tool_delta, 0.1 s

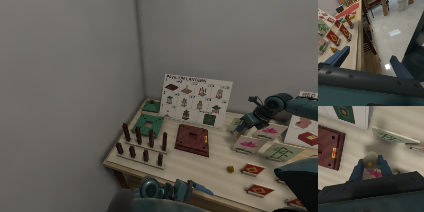R 425 452 392, -6 97 25, 97 0 24, 39. L 154 531 93, 90 39 -21, -41 55 -73, 110. Base. Camera 590, 0 62 79, 100 0 0

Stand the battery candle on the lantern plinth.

R521448498501500500489 L500500500
